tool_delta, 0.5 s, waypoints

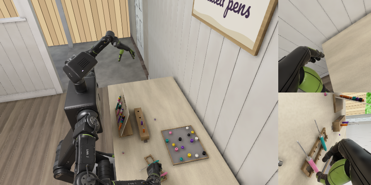R 72 985 519, 57 77 30, -47 0 88, 15, tips 15 26 124, 15 68 125, 7 44 74, -10 40 66, -21 39 59. L -133 687 1323, 0 100 0, -96 0 -30, 96, tips 15 12 123, 21 -106 124, 4 -106 125, -13 -107 122, -28 -104 102. Base. Camera 1035, -3 62 79, 100 5 0

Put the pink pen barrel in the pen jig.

R520500522499499501500t500500500i500500500m500500500l500500500 L500500500t500500500
